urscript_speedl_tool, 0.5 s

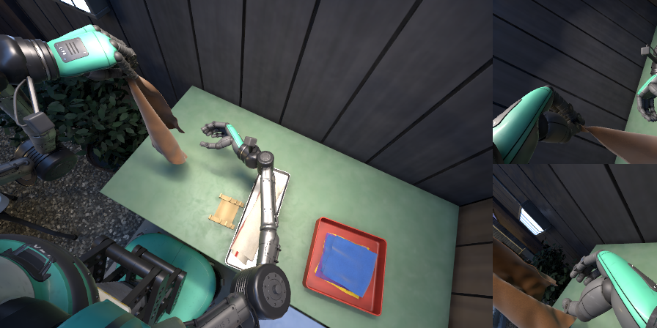R -102 621 393, -97 25 3, 3 0 100, 37, tips 15 21 124, 21 73 125, 4 73 125, -12 73 122, -27 75 109. L -228 359 383, 21 82 53, -84 43 -33, 0, tips 12 -43 124, 23 -47 125, 4 -50 126, -13 -47 122, -28 -48 109. Base. Camera 1560, 5 90 43, 100 -5 0

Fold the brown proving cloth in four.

speedl(in_tool([0.012, 0.015, 0.043, -0.08, -0.01, 0.03]), a=5) # right
rq_move(156) # right
set_thumb([0.000, 0.000, 0.000]) # right
set_index([0.000, 0.000, 0.000]) # right
set_middle([0.000, 0.000, 0.000]) # right
set_ring([0.000, 0.000, 0.000]) # right
set_little([0.000, 0.000, 0.000]) # right
speedl(in_tool([0.000, 0.000, 0.000, 0.00, 0.00, 0.00]), a=5) # left
rq_move(253) # left
set_thumb([0.000, 0.000, 0.000]) # left
set_index([0.000, 0.000, 0.000]) # left
set_middle([0.000, 0.000, 0.000]) # left
set_ring([0.000, 0.000, 0.000]) # left
set_little([0.000, 0.000, 0.000]) # left
set_base([0.000, 0.000, 0.000])
